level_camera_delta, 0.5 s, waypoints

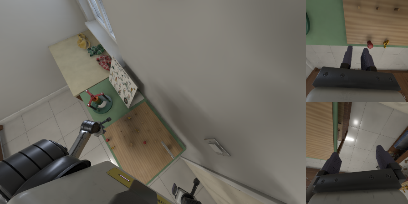R 172 758 -269, 0 100 0, 89 0 -46, 94. L -394 821 96, 0 100 0, 48 0 -88, 26. Base. Head 27 68. Camera 961, 0 93 38, 100 0 0

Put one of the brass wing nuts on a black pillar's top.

R500500500 L554584367499489499500
